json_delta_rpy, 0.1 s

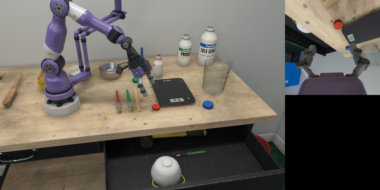R 326 194 1010, 39 17 -91, -30 95 4, 82. Camera 767 -465 1513, -49 67 -55, 81 59 0

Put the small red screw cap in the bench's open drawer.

{"arm": {"position": {"x": 1.3, "y": 2.7, "z": -4.7}, "rotation": {"roll": 4.2, "pitch": 2.6, "yaw": -7.2}}}
